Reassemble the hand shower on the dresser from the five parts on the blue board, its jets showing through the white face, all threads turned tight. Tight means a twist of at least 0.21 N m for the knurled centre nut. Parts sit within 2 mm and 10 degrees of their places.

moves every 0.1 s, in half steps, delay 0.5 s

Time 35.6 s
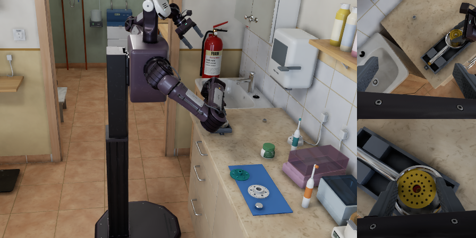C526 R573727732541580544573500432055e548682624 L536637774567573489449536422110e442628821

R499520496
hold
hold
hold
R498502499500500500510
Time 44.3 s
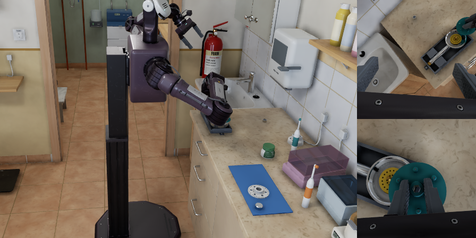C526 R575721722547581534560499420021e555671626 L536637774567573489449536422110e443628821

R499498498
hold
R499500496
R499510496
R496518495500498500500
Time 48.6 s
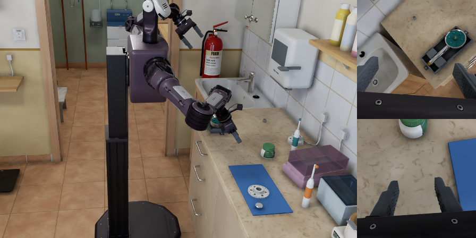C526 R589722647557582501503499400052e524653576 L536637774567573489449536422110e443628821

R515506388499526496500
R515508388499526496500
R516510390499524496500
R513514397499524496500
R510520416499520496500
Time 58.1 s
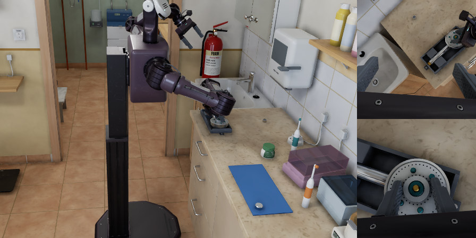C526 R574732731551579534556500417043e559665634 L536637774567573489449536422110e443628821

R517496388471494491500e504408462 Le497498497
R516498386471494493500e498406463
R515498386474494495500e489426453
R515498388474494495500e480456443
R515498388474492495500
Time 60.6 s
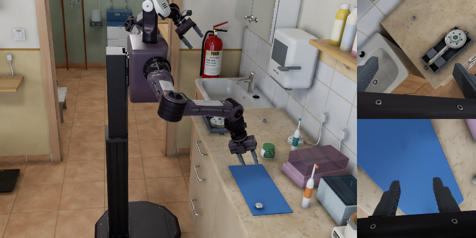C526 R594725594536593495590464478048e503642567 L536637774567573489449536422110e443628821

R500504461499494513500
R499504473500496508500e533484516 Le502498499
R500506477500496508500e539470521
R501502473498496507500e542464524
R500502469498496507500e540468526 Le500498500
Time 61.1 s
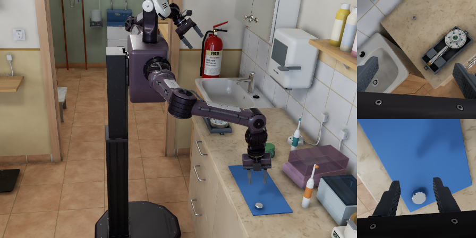C526 R596727570513599499599487490048e517639571 L536637773567573489449536422110e443628821

R500512471500496506500e543484528
R501528475500496506500
R498526484499498504500
hold
hold
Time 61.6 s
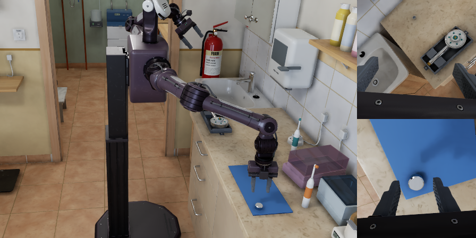C526 R597729562504600500600496494048e526632576 L536637773567573489449536422110e443628821

hold
hold
hold
R496514499
R494528500
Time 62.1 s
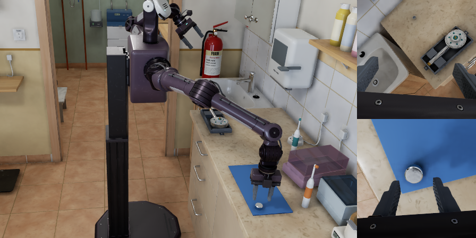C526 R597734557500600500600500496048e532632580 L536637773567573489449536422110e443628821

R492534502500498500500
R493530504e505524505
R495526504500500500500
R496520499
R499508502
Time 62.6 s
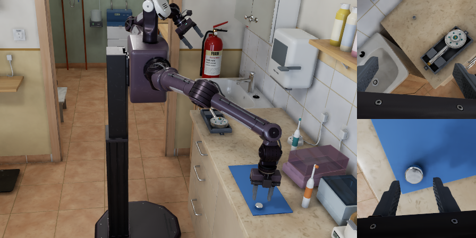C526 R597736557500600500600500496048e532634580 L536637774567573489449536422110e443628821

R499500502
hold
R498498501500500500460
R496498501500500500460
R496498501500500500460
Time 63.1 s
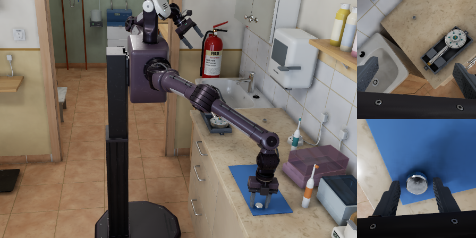C526 R596744557500600500600500497048e533638581 L536637773567573489449536422110e443628821

hold
hold
R499498502500500500462
hold
hold
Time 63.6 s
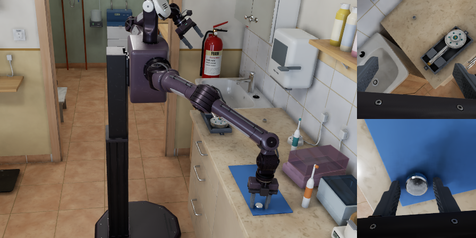C526 R596744557500600500600500497048e533638581 L536637773567573489449536422110e443628821

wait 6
R499496502
R499496504
hold
hold
R496498501
R496494501
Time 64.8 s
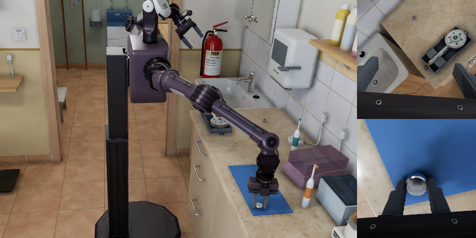C526 R596744557500600500600500497031e534638581 L536637773567573489449536422110e443628821

R497470503
R498442507499498498500e483468490
R496426530498494492500e461456479
R493424558495490489500e439470467
R489446582493482483500
R490472598494478479500
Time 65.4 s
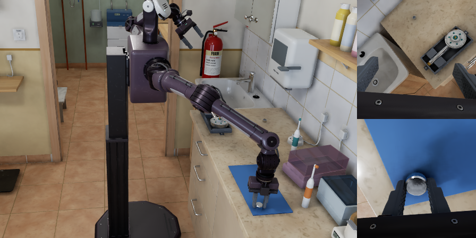C526 R596741558500600500600500497031e533637580 L536637773567573489449536422110e443628821

R490486608494476479500e443538472
R491488610494476479500e458536482
R490490606492476479500e472524489
R490490608492476479500e486512494
R488490609495476483500e502502499
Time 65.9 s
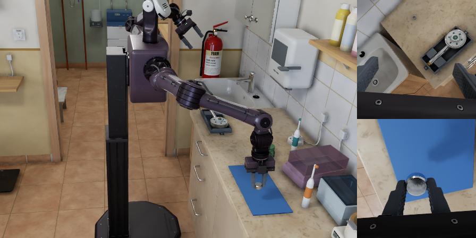C526 R595726574513599496599487510031e516633571 L536637774567573489449536422110e443628821

R488490609496476485500e516496504
R488492609494476485500e531490508
R488492609494476487500e543486513
R486492609495476489500e558478523
R487494611495476491500e571478532
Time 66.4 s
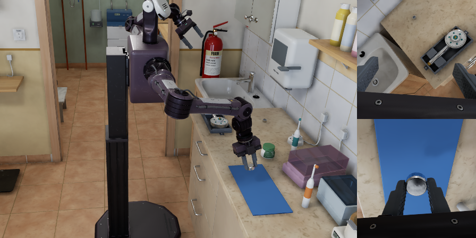C526 R592724604533594495589470533031e509639569 L536637774567573489449536422110e443628821

R486494609496476493500e578476543
R484494610495474497500
R484494608494474500500
R484496608494476502500
R484498608495476504500
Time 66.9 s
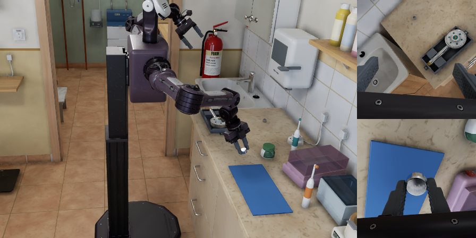C526 R589722638545589500574463556031e523635574 L536637774567573489449536422110e443628821

R482498609496476507500
R480500607495476512500e563480603
R481500607492476515500e557482609
R480500607491476519500e545482612 Le496498499
R477502606492476523500e533490607
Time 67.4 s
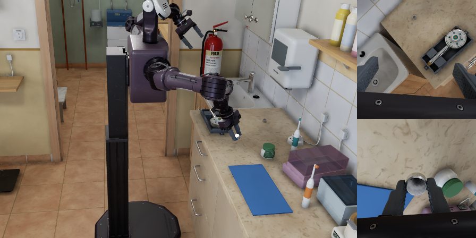C526 R585721665544589505560466572031e546629594 L536637774567573489449536422110e443628821

R478502603492476523500e525500605
R478502603492476523500e517506607
R478502603492476523500e508506612
R478502601494478522500e497502617
R479504591493480521500e486494609
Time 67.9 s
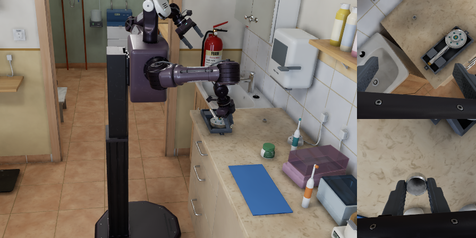C526 R579722698526597506544483588031e560624624 L536637774567573489449536422110e442628821

R483506573495484518500e483502596
R490512546497490511500
R495520520499494504500
R497514503
hold
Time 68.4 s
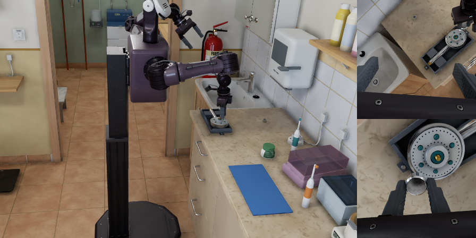C526 R574723724505600501528497596031e561625655 L536637774567573489449536422110e442628821

hold
hold
hold
R499498498
R499502496
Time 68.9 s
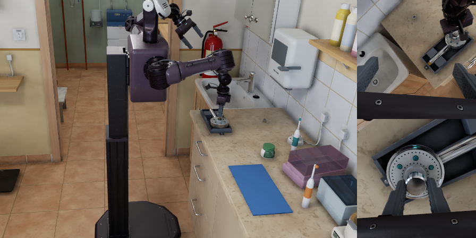C526 R573726731500600500523500597031e559627664 L536637774567573489449536422110e442628821

R501510496
R501516496
R499516496
R497512497500526500500
R497508497500570500500
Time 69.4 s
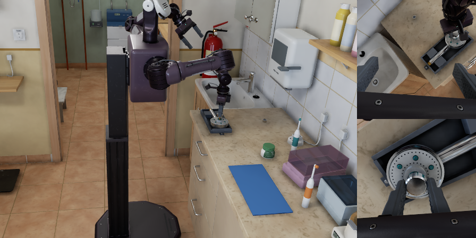C526 R573727731500600500523500597031e559627664 L536637774567573489449536422110e442628821

R497506497502598499500
R497504497502608499500e504520493
R497504497500610500500
R498502499499610498500e499508504
R498502499500612500500e496494509
